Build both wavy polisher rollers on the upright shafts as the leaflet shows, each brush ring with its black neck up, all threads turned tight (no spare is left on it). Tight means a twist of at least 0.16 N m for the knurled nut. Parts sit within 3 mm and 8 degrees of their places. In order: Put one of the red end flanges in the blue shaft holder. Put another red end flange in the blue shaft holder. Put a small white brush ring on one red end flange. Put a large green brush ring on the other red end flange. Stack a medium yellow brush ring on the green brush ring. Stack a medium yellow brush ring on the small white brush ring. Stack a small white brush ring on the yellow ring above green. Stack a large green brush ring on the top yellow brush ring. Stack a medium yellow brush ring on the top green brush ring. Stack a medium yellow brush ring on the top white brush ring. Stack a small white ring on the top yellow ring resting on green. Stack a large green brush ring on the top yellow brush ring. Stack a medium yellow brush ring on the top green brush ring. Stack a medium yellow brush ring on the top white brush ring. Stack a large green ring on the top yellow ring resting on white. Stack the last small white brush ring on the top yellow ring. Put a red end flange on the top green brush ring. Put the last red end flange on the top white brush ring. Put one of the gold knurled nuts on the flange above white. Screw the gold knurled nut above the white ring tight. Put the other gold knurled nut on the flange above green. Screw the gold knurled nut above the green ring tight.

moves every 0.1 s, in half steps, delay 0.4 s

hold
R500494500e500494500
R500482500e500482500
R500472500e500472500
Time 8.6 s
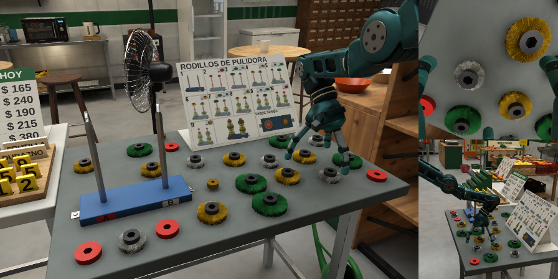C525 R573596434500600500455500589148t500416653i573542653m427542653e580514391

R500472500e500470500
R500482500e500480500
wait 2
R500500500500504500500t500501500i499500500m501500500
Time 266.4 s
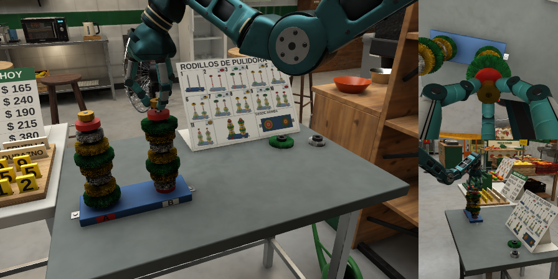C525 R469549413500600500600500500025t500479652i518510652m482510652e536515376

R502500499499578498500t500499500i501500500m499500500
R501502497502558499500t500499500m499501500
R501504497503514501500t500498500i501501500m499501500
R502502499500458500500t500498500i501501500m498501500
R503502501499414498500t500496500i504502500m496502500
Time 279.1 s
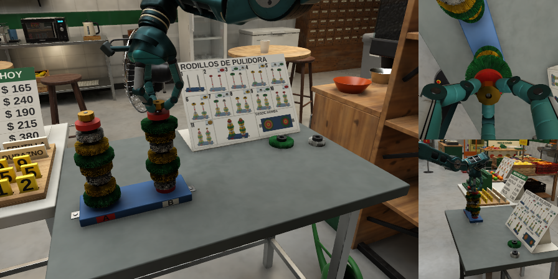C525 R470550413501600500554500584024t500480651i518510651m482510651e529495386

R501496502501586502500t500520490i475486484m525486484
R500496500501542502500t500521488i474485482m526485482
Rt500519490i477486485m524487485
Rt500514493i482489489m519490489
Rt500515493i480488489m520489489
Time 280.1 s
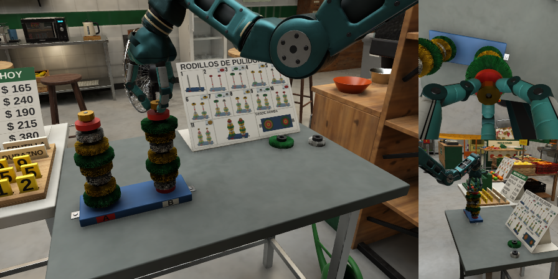C525 R469550413500600500600500499024t500480652i518510652m482510652e537516375

R502502499499432498500t500498499i502501499m498501499
R501500502499402498500t500497500i503501500
R501500502500392500500i502501500
R498500501499414503500i502501501m498501501
R499500498498458501500t500498501
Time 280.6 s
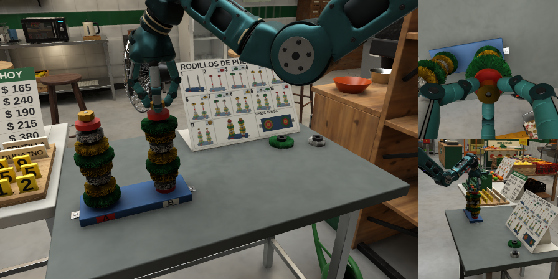C525 R470550413500600500597500474030t500477652i520512651m480512652e536517372

R501500497498488501500i502501501m498501501
hold
Rt500499500
R501500502499478498500t500505500i496498500m504498500
R501500502499434498500
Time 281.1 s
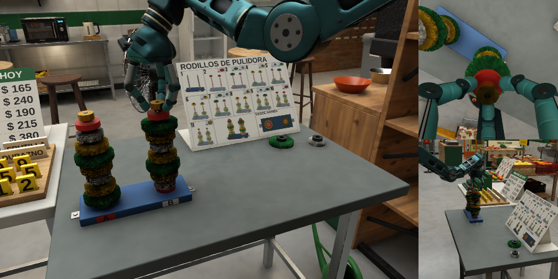C525 R470550413500600500591500541036t500474652i523513652m477513652e535510379

R498500501500412500500
R498500501500418500500t500504500i496498500m504498500
R500500500500428500500t500505498i494496497m506496497
R500498500500452500500t500514493i484491491m517490491
R502498499500504500500t500521488i475486483m526485483
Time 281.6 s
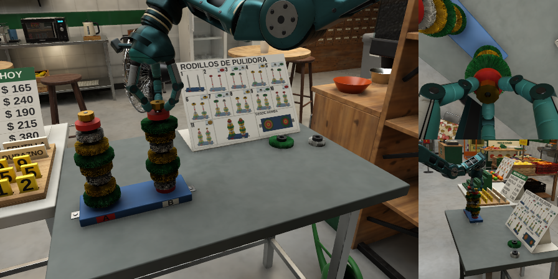C525 R470550413500600500575500567030t500477653i521512652m480512652e533506382

R502496499500550500500t500520489i477486485
R503496501500572500500t500514493i483490491m519489489
R503496501500588500500t500516492i481489489m522487487
R502496499501602502500t500518491i478488487m524486485
R502496499501608502500t500521489i476486484m527484482
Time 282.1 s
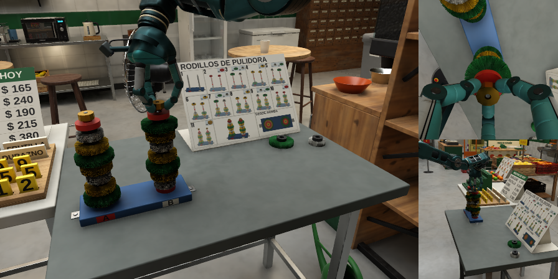C525 R469551413500600500550499587024t500480651i517510651m482511652e528493386

R502496499501600502500
R501496497501562502500
hold
hold
R501494497500506500500t500520490i477487486m526485483
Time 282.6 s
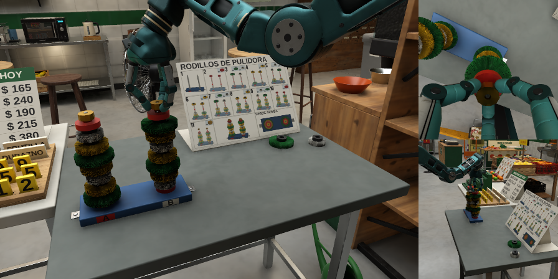C525 R470551413501600499598499518024t500480651i517510651m482511652e535512378

R501496497500544500500t500510496i488493494m513492493
R501496497502578499500t500499500i499500500m500500501
R501496497503560501500i501500500m499500500
R499496498501516502500t500499500i501501500m499501500
R500498500500458500500t500499499i501501499m499501499
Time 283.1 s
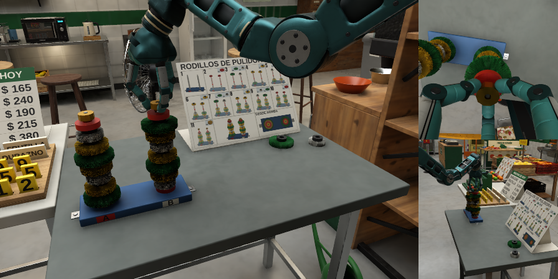C525 R470551413500600499600500499024t500480651i517510651m482511651e536515375

R502500499501414497500t500497500i501501499m498501500
R501502502500394500500t500498499m498501500
R501500502498400501500
R500498500498436501500t500499500m499501500
Rt500499501i502501501m499501500
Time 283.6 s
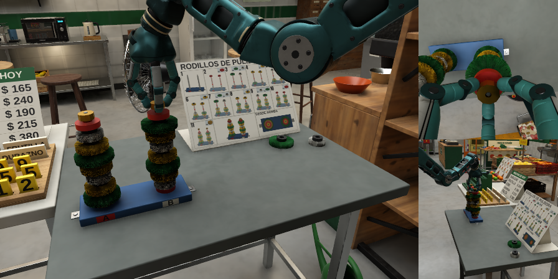C525 R470550413500600500599500483030t500477652i520511651m480512652e536517373

Rt500498501m498501500
R500500500i503501501
R500500500500494500500t500501501i499500501m502499501
R501500502500456500500t500504501i497498501m503498501
R501500502500418500500t500504500m504498500
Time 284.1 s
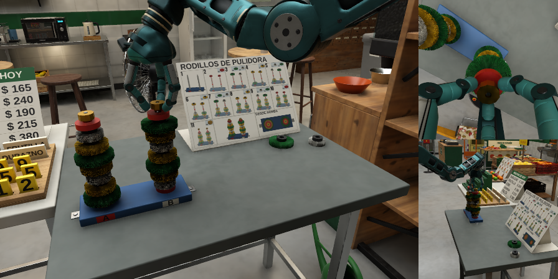C525 R470550413500600500591500541034t500474652i521512651m478513652e535510380

R498500501500412500500t500506500i495497500m505497500
R498500501500424500500t500505498i495497498m505497498
R498498501500434500500t500512495i485491492m516491492
R500498500500476500500t500520490i476486485m525486485
R502498499500530500500t500520490i476486485m525485484
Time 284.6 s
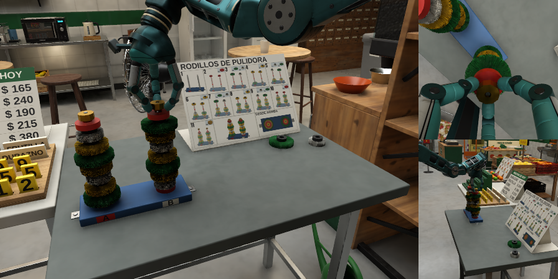C525 R470550413500600500569500573030t500477653i520512653m480512653e532504383

R502496499498562501500
R502496499500580500500t500520489
R501498497500596500500t500520490
R501498497501606502500i478487486
R501496497501608502500t500520490i477487485
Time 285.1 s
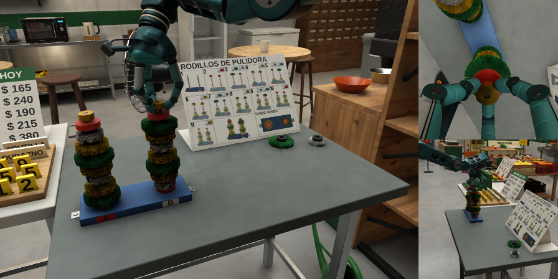C525 R470550413500600500555500583024t500479652i517510652m482510652e529495386

R499496498501582502500
R497496499500538500500
Rt500521489i477486485m525485484
R497496499502500499500
hold
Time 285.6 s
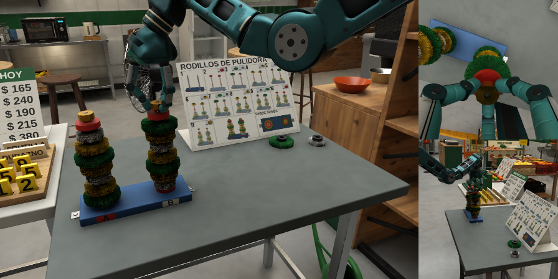C525 R470550413500600500598500518024t500479652i517510652m482510652e536514377

Rt500520490i478487486m524486485
R499496498500528500500t500510496i489493494m512493494
R499496498500570500500t500499500i499500500m500500501
R499496498500570500500i501500500m499500500
Rt500498500i501501500m499501500
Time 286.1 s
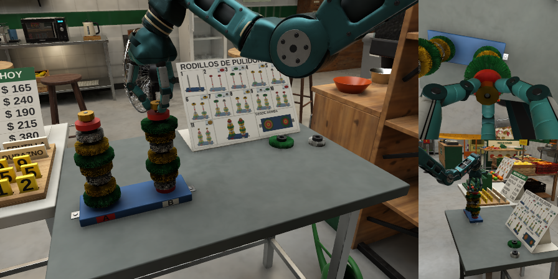C525 R470550413500600500600500500024t500479652i517510652m482510652e536515375

R498500501502480499500i501501499m499501499
R500502500502430499500t500497499i502501499m498501499
R501502502500400500500t500497500i502501499m497502500
R501500502498392501500
R499500503498420501500i502501500
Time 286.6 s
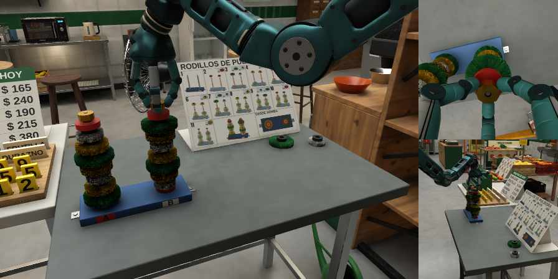C525 R470550413500600500593500464029t500477652i520511653m480511653e536518372

R500500500498462501500t500499500
Rt500499500i502501501m499501500
Rt500499500
Rm501500500
R500500500502472499500t500504500i496498500m504498500
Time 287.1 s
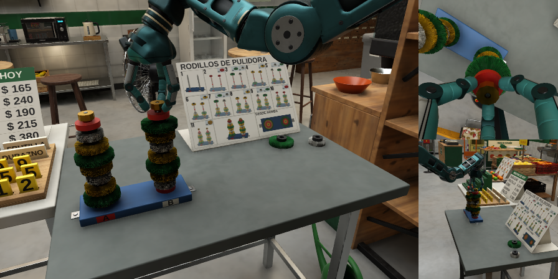C525 R469550413500600500592500539035t500474652i522513652m477513652e535511379

R501500502502430499500
R498500501500412500500t500504500i496497500m504498500
R498500501497420499500t500504500i496498500m504498500
R500500500499428498500t500503499i496498498m504498498
R500498500500458500500t500511495i486492492m516491492
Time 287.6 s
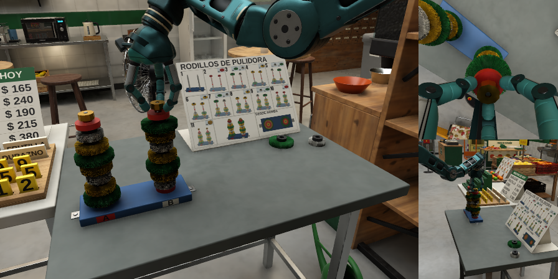C525 R470550413500600501584500554034t500475652i522513652m478512652e534509380

R500498500501510502500t500519490i477487485m525485484
R500498500500552500500t500515493i482489489m520488488
R500496500500572500500i483490491
R500496500500590500500m519489489
R500496500501602502500
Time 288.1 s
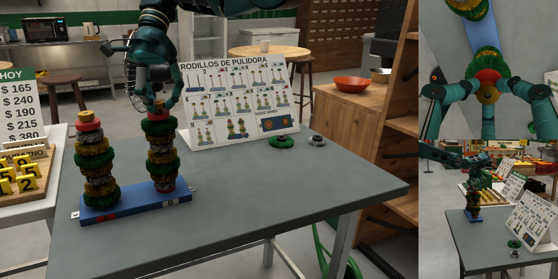C525 R470550413500600500542500591026t500479652i518510651m481511652e527491387

R500496500501608502500t500516492i481489489m521488487
R500496500501596502500t500518491i478488487m524486485
R499496498501556502500t500520489i476486484m527485482
Rt500521489i475486484
R498496501t500517492i480488488m523487486
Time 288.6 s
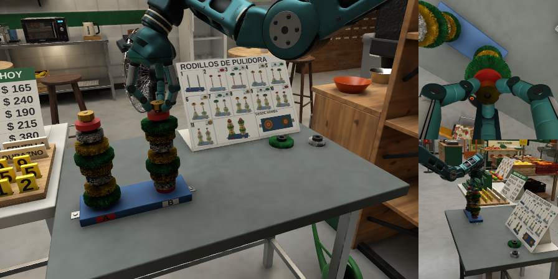C525 R470551413500600500594500535025t500479652i517510651m482511652e534509380

Rt500515492i481489489m521488487
R498496501500512500500t500511495i487493493m515491492
R500496500500554500500t500503499i497498499m504498499
R498496501500578500500t500499500i501500500m499500500
R498498501500552500500t500499500
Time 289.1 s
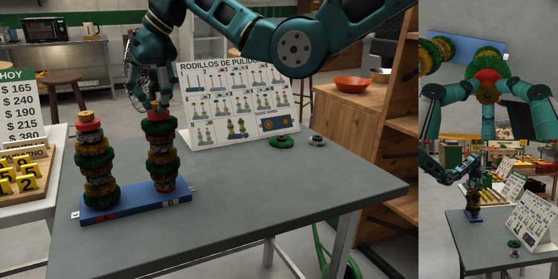C525 R470551413500600500600500500024t500479651i517510651m482510652e537516375

R500498500502502499500t500498499i501501499m499500499
R502502499501446497500t500497500i501501499m499500499
R501502502499408498500m498501499
R501502502498394501500t500499500i501501500
R500500500498404501500
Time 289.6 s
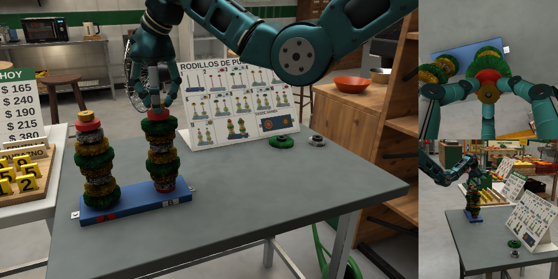C525 R469550413499600500593501462029t500478652i519511652m480512653e536518372

R499500498498444501500t500499501i502501501m498501501
Rt500498501i503502501
R501500497500498500500t500498501
Rt500498500
hold
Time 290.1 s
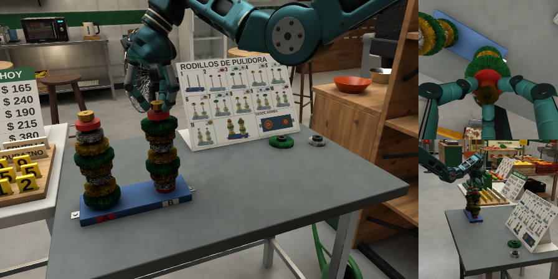C525 R470550413500600500593500538033t500475651i521512651m478513651e535511379

R501500502500488500500t500504500i497498500m503498500
R501502502500448500500m504498500
R500500500500414500500m504498500
R498498501500414500500t500505500i496498500m504498500
R498498501500426500500m503498500
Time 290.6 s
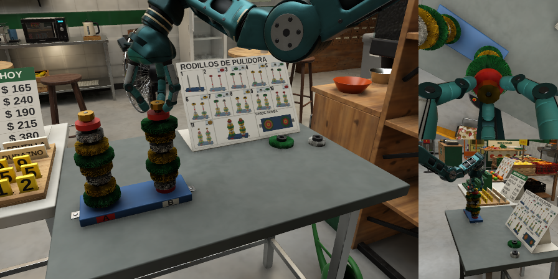C525 R470550413500600500591500541038t500473652i523514652m477513652e535510380

R500500500499440498500t500504499i496498499m505497498
R501500502500488500500t500512494i486492492m517490491
R501500502500538500500t500520489i477487485m526485483
R503500501500566500500t500520489i477487485m526485483
R503498501500584500500t500519490i478487486
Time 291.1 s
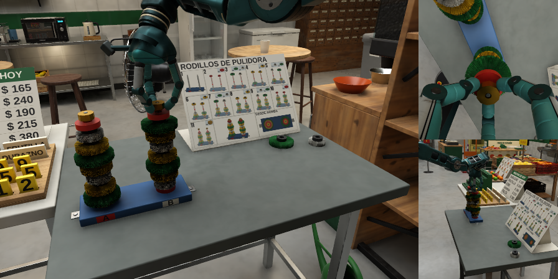C525 R469550413500600500545500589028t500478653i519511652m480512653e529496385

R503498501500600500500t500520490i477487486m526485483
R503498501501608502500t500521489i476486485m528484482
R503498501501606502500
R502496499501574502500
hold
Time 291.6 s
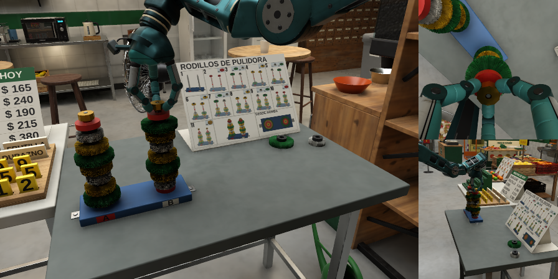C525 R469551413501600500580499559024t500480652i517510651m482511652e532504383

R502496499500506500500
Rt500520490i477487486m526485483
R502496499500504500500t500513494i484492492m519489490
R502498499502536499500t500506497i493496497m508495496
R502498499502576499500t500499500i500500501m500500501
